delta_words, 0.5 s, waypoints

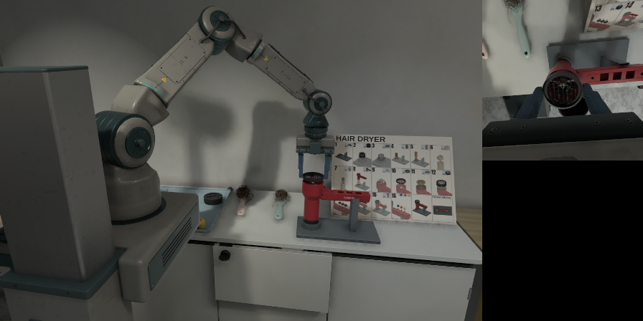R 219 365 988, 0 100 0, 98 0 -19, 65. Base. Camera 557, -1 31 95, 100 2 0

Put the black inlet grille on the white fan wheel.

R down 12 tipaway 0 close 6 B500500500
